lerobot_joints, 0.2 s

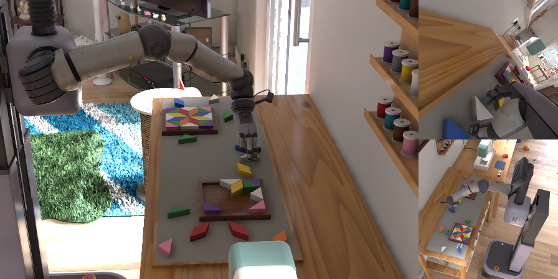R joints 110 -15 15 55 -47 -74 128, 584 -75 31, 0 0 -100, 5 -100 0, 42, tips 12 12 105, 20 66 105, 5 66 105, -8 33 55. Torso joints 716. Base. Camera 407 -1634 839, 4 90 -44, 100 -5 -1
{"j1.pos": 109.7, "j2.pos": -14.5, "j3.pos": 14.8, "j4.pos": 55.0, "j5.pos": -46.7, "j6.pos": -74.1, "j7.pos": 127.9, "grip.pos": 52, "thumb_x.pos": 12.4, "thumb_y.pos": 11.6, "thumb_z.pos": 104.8, "index_x.pos": 19.9, "index_y.pos": 66.2, "index_z.pos": 105.2, "middle_x.pos": 5.4, "middle_y.pos": 66.4, "middle_z.pos": 104.9, "ring_x.pos": -8.3, "ring_y.pos": 33.5, "ring_z.pos": 55.2, "t1.pos": 716.0, "forward.pos": 0.0, "left.pos": 0.0, "turn_left.pos": 0.0}

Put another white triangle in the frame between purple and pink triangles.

{"j1.pos": 109.2, "j2.pos": -14.6, "j3.pos": 14.8, "j4.pos": 54.8, "j5.pos": -46.9, "j6.pos": -73.8, "j7.pos": 128.2, "grip.pos": 53, "thumb_x.pos": 12.6, "thumb_y.pos": 11.4, "thumb_z.pos": 104.8, "index_x.pos": 19.9, "index_y.pos": 65.5, "index_z.pos": 105.2, "middle_x.pos": 5.5, "middle_y.pos": 66.4, "middle_z.pos": 104.8, "ring_x.pos": -8.3, "ring_y.pos": 33.5, "ring_z.pos": 55.3, "t1.pos": 716.0, "forward.pos": 0.0, "left.pos": -0.1, "turn_left.pos": 0.0}
